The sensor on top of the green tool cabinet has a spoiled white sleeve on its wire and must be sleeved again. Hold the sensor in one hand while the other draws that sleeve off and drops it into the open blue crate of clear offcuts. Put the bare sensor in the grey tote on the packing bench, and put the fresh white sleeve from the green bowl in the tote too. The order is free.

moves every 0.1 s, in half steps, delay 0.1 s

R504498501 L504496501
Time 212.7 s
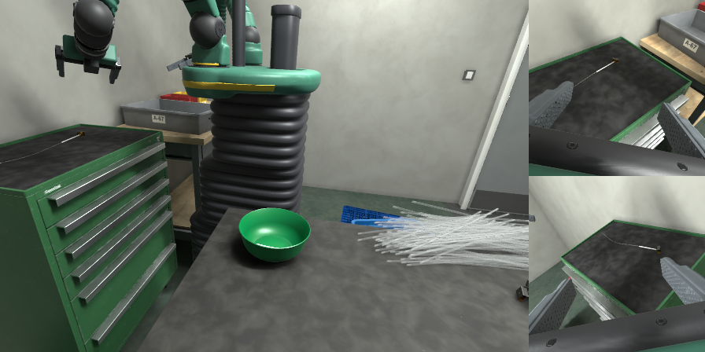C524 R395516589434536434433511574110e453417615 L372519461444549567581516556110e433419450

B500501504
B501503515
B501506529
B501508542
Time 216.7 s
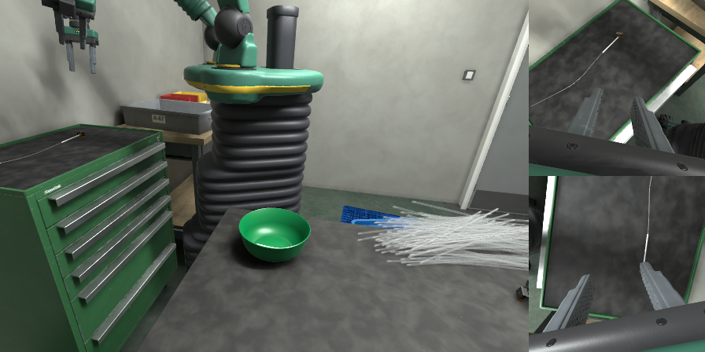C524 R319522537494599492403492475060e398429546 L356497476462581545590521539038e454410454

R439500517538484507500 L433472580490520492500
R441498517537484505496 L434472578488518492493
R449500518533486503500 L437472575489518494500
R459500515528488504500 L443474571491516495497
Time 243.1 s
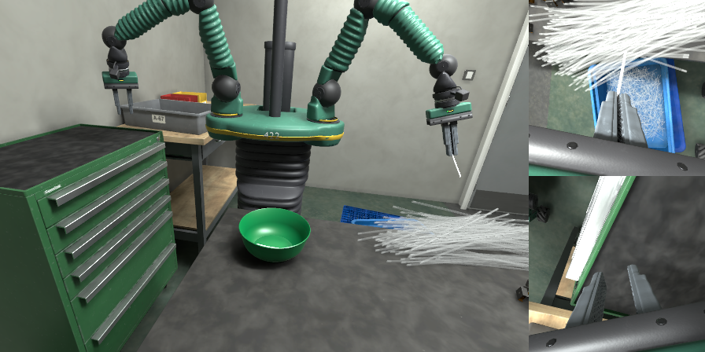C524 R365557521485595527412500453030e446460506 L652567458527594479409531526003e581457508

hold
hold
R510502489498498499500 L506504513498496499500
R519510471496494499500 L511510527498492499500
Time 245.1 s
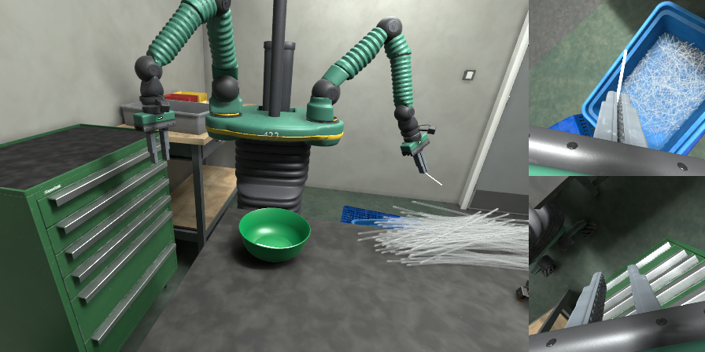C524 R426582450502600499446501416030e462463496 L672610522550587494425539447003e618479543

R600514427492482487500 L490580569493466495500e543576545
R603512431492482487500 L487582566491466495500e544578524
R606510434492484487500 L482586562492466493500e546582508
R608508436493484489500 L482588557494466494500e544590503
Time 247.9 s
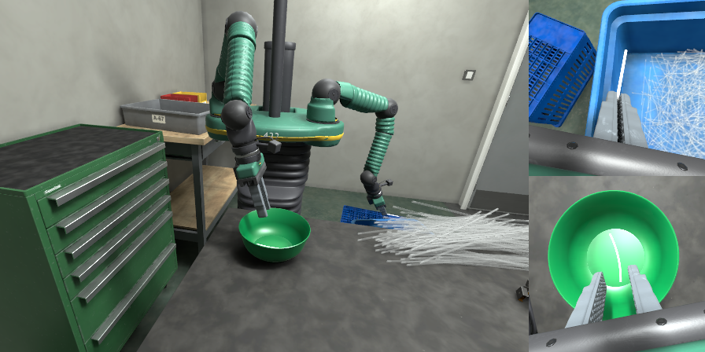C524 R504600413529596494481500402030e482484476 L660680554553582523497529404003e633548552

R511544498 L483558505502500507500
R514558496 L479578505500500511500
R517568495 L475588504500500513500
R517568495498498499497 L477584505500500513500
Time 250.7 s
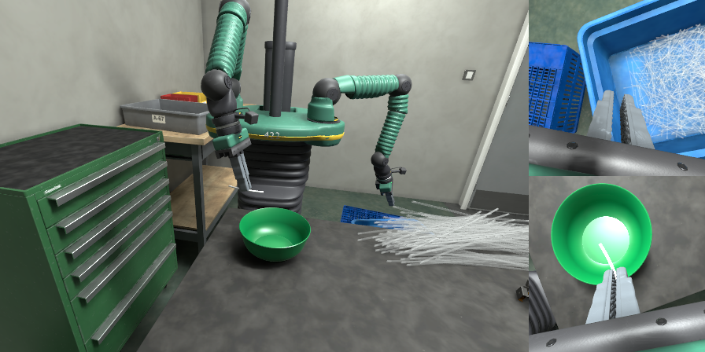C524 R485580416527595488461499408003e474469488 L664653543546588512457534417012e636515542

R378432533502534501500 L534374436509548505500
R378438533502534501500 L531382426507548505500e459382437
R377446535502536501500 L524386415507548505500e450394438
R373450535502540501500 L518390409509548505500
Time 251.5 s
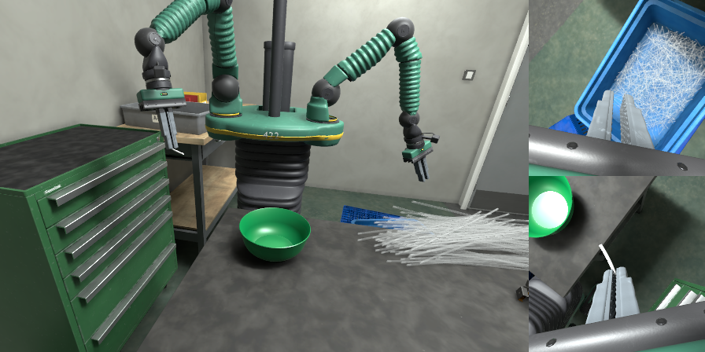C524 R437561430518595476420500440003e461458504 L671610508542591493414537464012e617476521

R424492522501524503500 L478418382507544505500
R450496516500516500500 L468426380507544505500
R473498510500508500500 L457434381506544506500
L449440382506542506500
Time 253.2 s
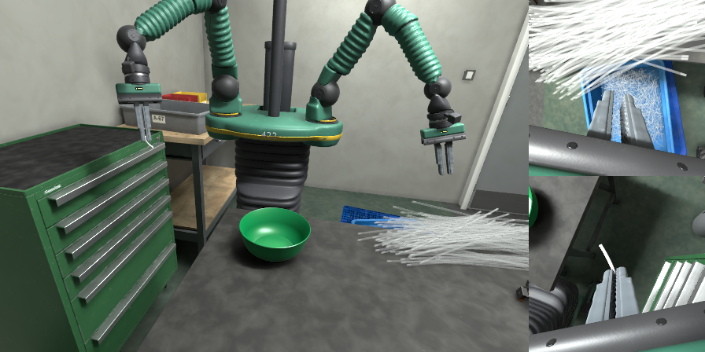C524 R415559443511596473409500459003e452458515 L646583453525595479410530531012e585462505

B471482438
B468480432
B466480429
B466480429
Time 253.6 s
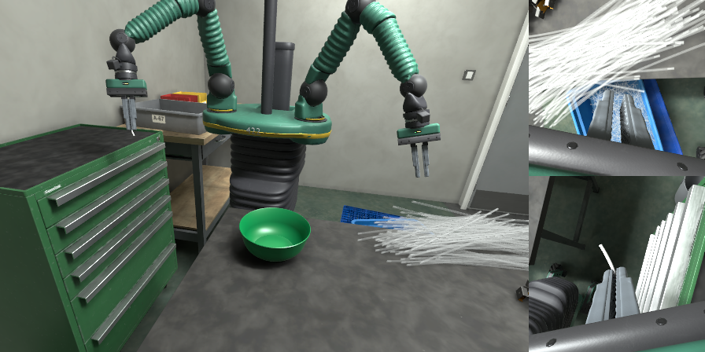C524 R388560479507596471403500477003e440458542 L618582444521594474418531547012e568462506

B468481432
B471483439
B476485448
R503496497502502501500 B482488460
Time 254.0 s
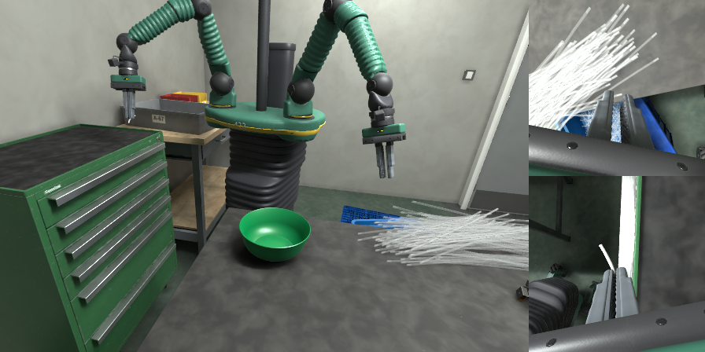C524 R371560519501595470400500497003e434458569 L590581440515594470429531563012e554462509

B488492474
B495497488
hold
hold
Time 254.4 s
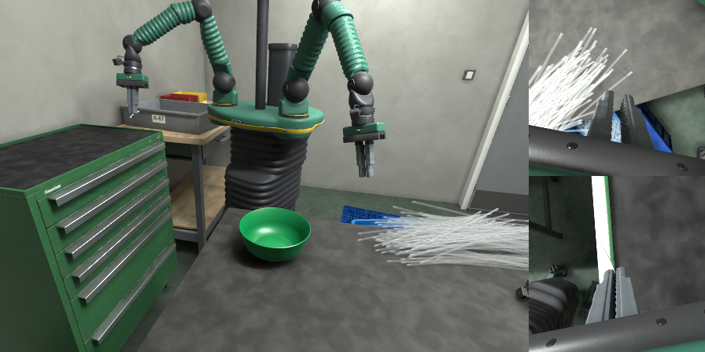C524 R367559533499595470400500504003e434458576 L580581440513594469433532567012e550462510

hold
hold
hold
hold
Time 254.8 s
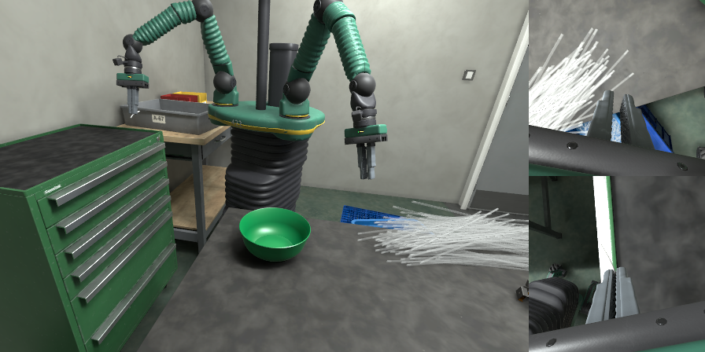C524 R368559532499596471400500504003e434458576 L581582438513594469433531567012e551462510

hold
hold
R501498503
hold
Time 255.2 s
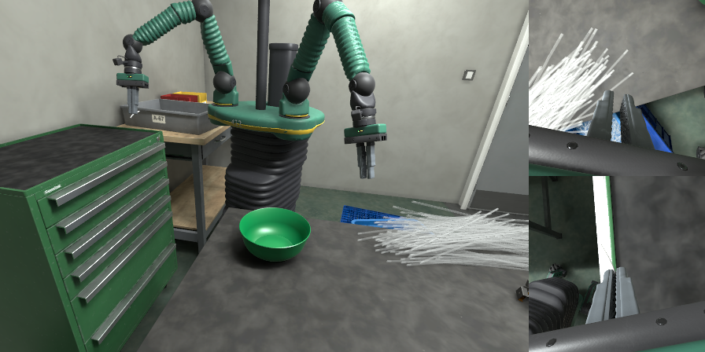C524 R368559532499596471400500504003e434458576 L581582438513594469433531567012e550462510

R498496512500502500500
R490496528500506500500
R483496553500514500500
R475496582500522500500
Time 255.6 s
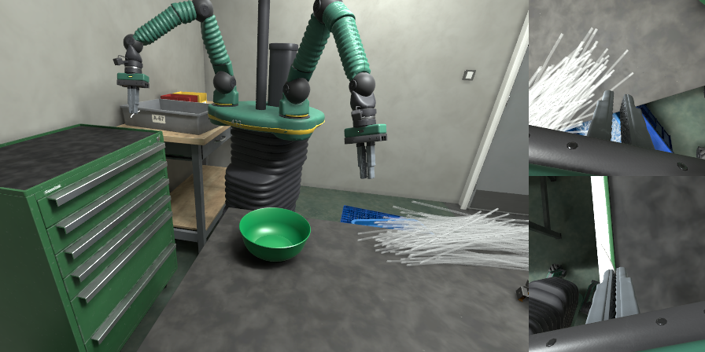C524 R367559534498596471400500506003e434458577 L581582438513594469433531567012e551462510

R469494610500530500500
R469494629500534500500
R474494639500538500500
R481494644500540500500
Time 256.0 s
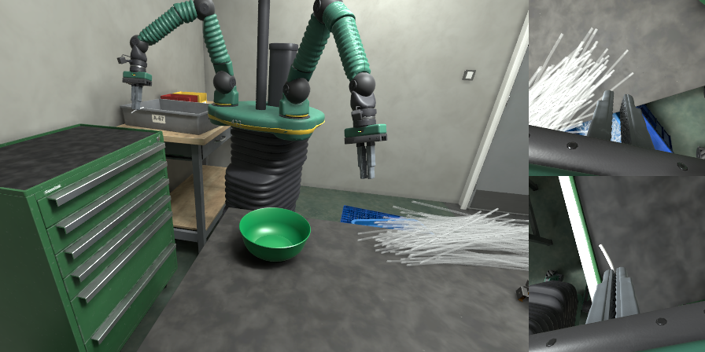C524 R361558559491595472404500529003e435455587 L581582439513594469433531567012e551462510

R491494645503540499500
R500496644503540499500
R509496643502542501500
R517496644502544501500
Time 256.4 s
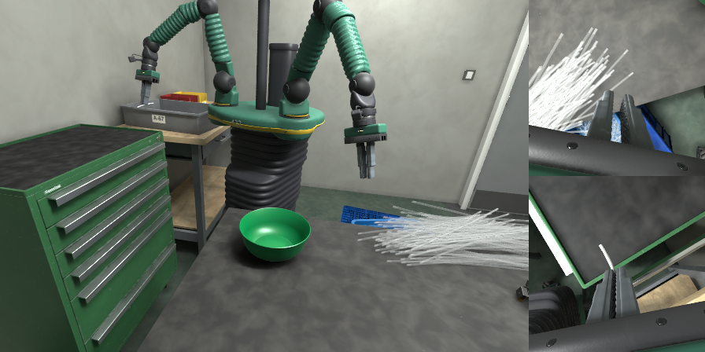C524 R360558589484595475417500556003e439454596 L581582439513594469433531567012e551462510

R528496644503544499500
R535496640503544499500
R543496636503544499500
R552496635501546498500
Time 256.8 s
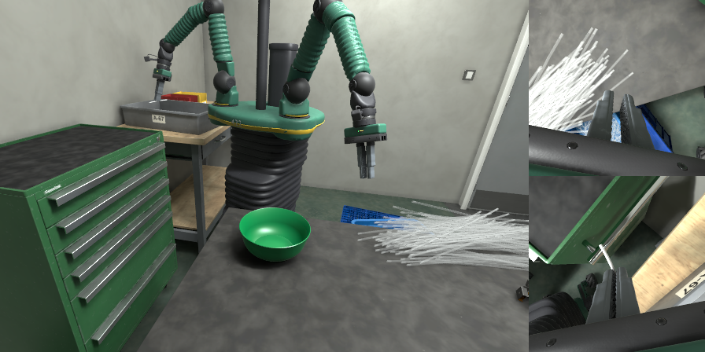C524 R365557614477595481436500577003e443453602 L581582439513594469433531567012e551462510

R561496632501546498500
R569498629503546499500
R576504620503546499500
R579514611503546499500
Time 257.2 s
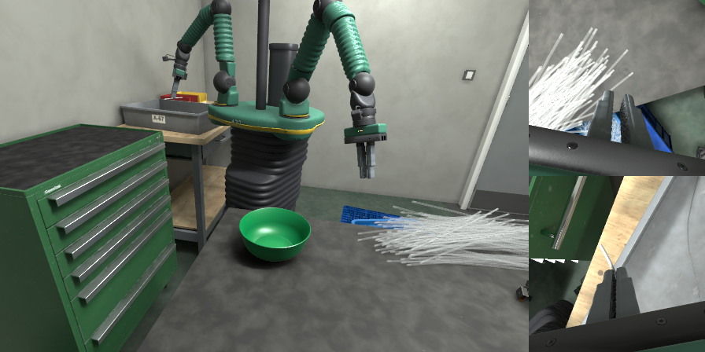C524 R378557642472595489465500593003e450453608 L581582439513594469433531567012e550462510

R567530587501536498500
R539552552501520498500e383508458
R512568526504510499500e378518478
R502584513503506499500e395526507
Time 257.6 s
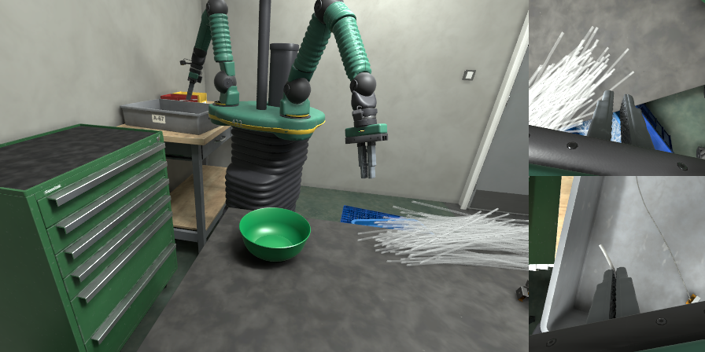C524 R392565659471595496490501599003e434455605 L581582439513594469433531567012e551462510

R501596509
R502606505
R501602503
R500586500
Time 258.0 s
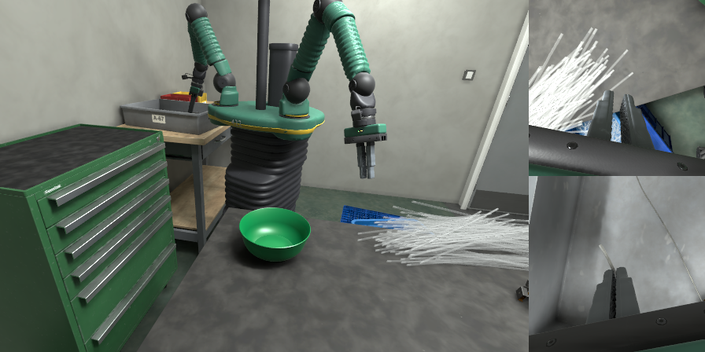C524 R392583660471596497491501600003e419461610 L581582439513594469433531567012e550462510

R501564498
R500546500
R500536500
R498526499
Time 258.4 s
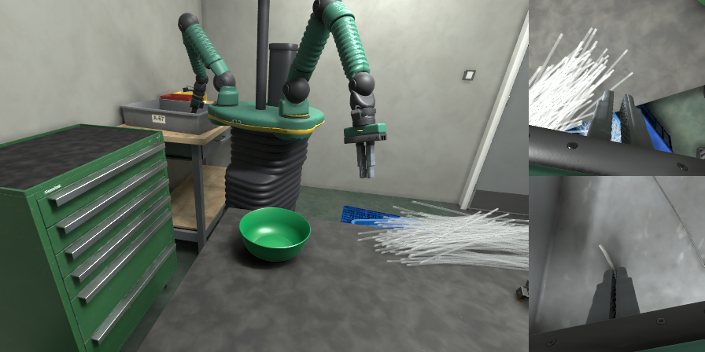C524 R392600661471596497491500600003e407470620 L580582439513594469433531567012e551462510

hold
R500500500500500500519
hold
hold
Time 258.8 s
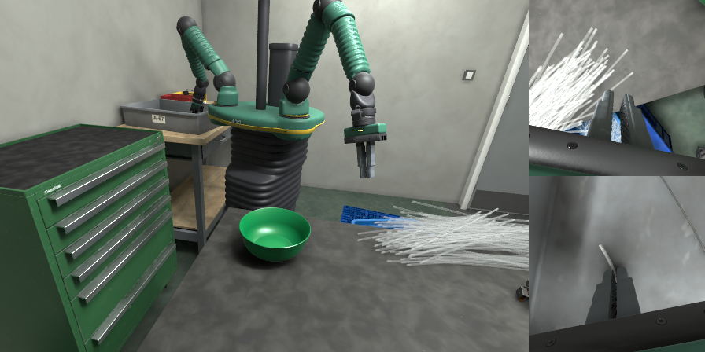C524 R392602660471596497491500600011e406471621 L580582439513594469433531567012e551462510

hold
R502490501
R502472501
R500448500500500500505
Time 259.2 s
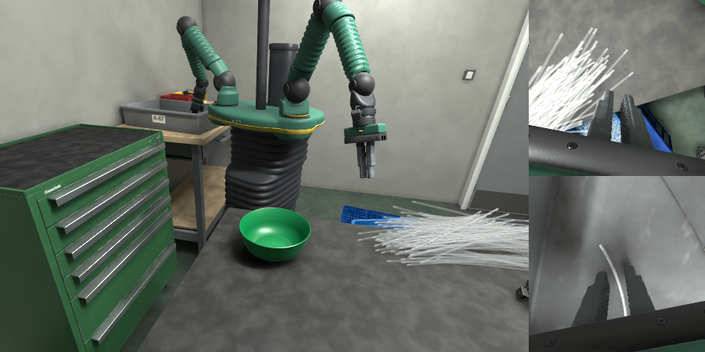C524 R392601660471596497491500600022e408469619 L580582439513594469433531567012e550462510

R500420500
R503396497500500500504
R510380491
R516390485500500500504
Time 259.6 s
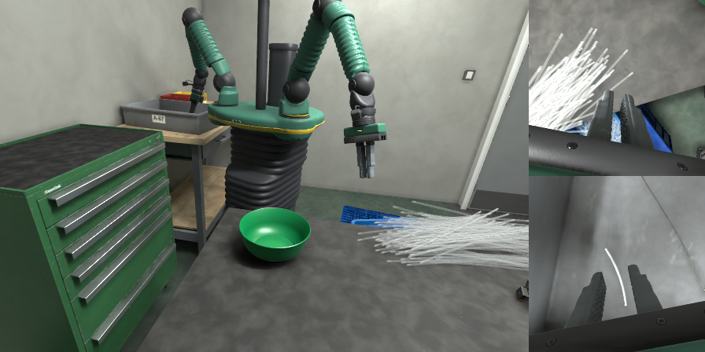C524 R392586660470596498491499600031e418461612 L580582439513594469433531567012e550462510

R519420481
R520446480497498497500
R519458481e642494536
R518458485498500499500
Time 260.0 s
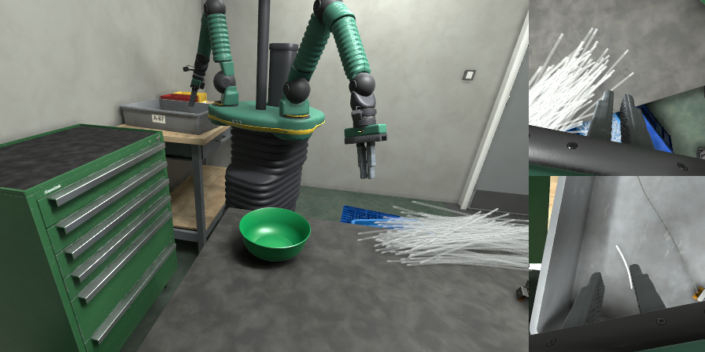C524 R396567656471596497491500600035e454453609 L581582438513594469433531567012e550462510

R517454487500502500503
R519452483e568510482
R520454480e541506462
R521454478e515500440
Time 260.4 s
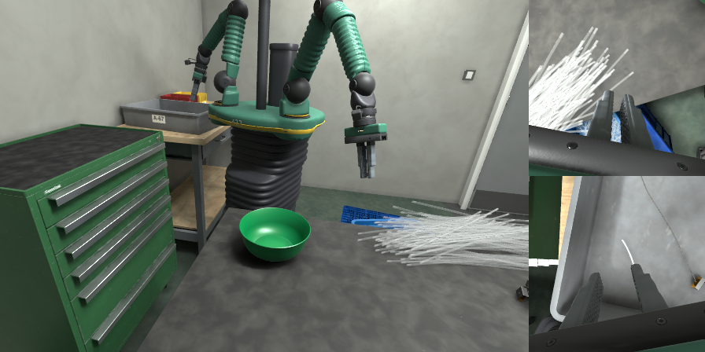C524 R400558652470595498492499600038e471455606 L581582439513594469433531567012e550462510

R517460481e491494431
R512468483e474494436
R509478486498498499503e461496442
R505488493e469498461
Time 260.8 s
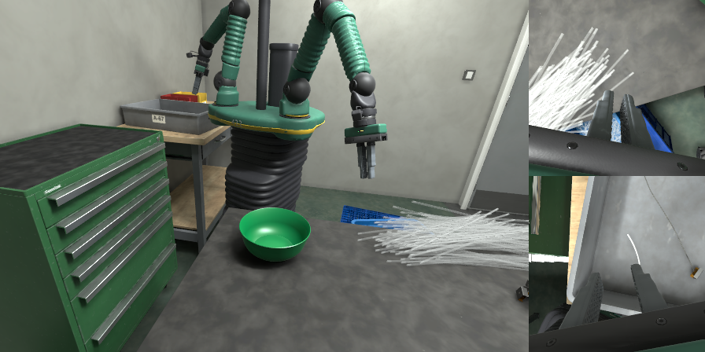C524 R404550648470596498492499600038e468454592 L581582439513594469433531567012e550462510

Re483498488
hold
hold
R499498502
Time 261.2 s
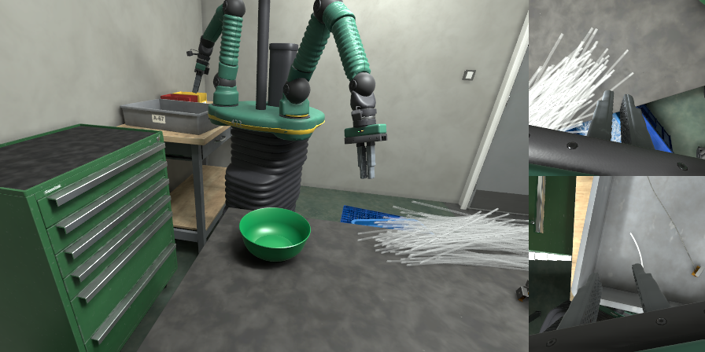C524 R404549648470596498491500600041e465454591 L581582439513594469433531567012e550462510

hold
hold
hold
hold
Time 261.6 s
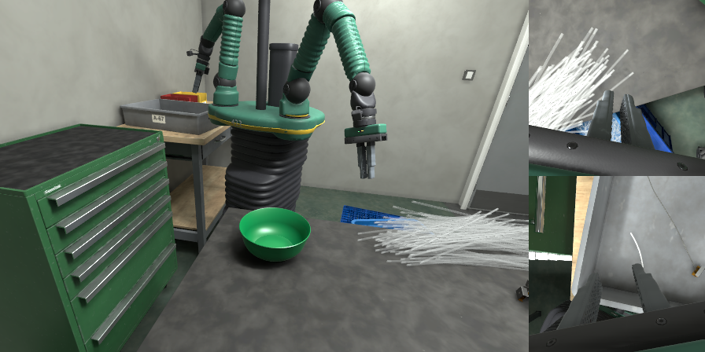C524 R404549648470596498491500600041e466454591 L581582439513594469433531567012e550462510

hold
hold
R499500502
hold
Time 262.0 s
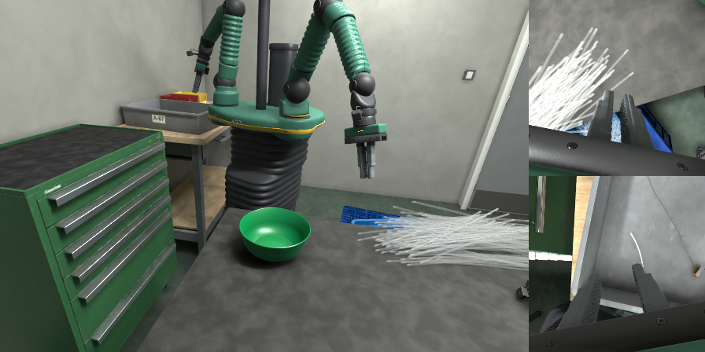C524 R404549648470596498491500600041e466454591 L581582439513594469433531567012e550462510

hold
hold
hold
hold
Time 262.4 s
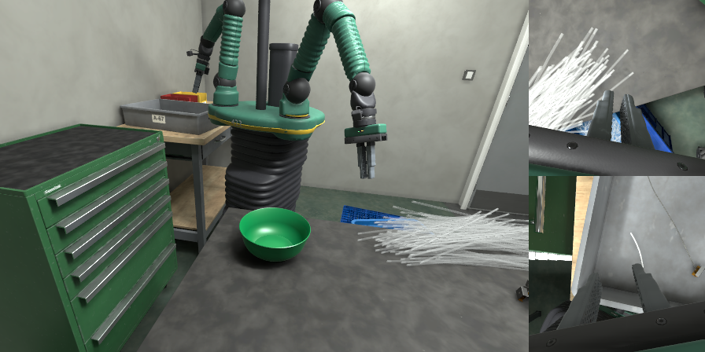C524 R404549648470596498491500600041e466454591 L581582439513594469433531567012e550462510

done
